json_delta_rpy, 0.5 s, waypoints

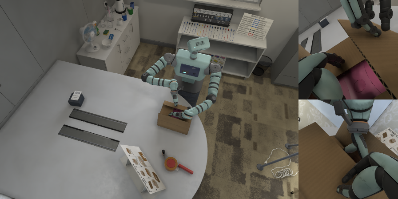R 431 -19 1221, 4 22 -97, 97 24 10, 1, tips 13 29 105, 14 47 104, 5 37 63. L 518 3 1167, -25 -3 -97, -10 100 0, 81, tips 12 22 97, 18 -100 97, 3 -100 98. Base. Camera 1455 110 2758, -53 -21 -82, -34 94 -2

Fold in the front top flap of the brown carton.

{"right": {"position": {"x": 5.6, "y": -0.4, "z": -37.6}, "rotation": {"roll": -0.3, "pitch": 1.2, "yaw": 0.1}, "grip": 0.06, "thumb": {"thumb_x": 0.2, "thumb_y": -0.1, "thumb_z": 0.0}, "index": {"index_x": -1.9, "index_y": 9.0, "index_z": 2.2}, "middle": {"middle_x": 0.0, "middle_y": -0.6, "middle_z": -0.6}}, "left": {"position": {"x": 1.4, "y": 1.3, "z": 44.0}, "rotation": {"roll": -0.1, "pitch": 0.6, "yaw": 0.5}, "thumb": {"thumb_x": 0.5, "thumb_y": -1.7, "thumb_z": 0.9}, "index": {"index_x": 0.0, "index_y": -0.2, "index_z": -0.1}, "middle": {"middle_x": -0.4, "middle_y": 2.0, "middle_z": 0.5}}, "base": {"forward": 0.1, "left": 0.1, "turn_left": 0.0}}
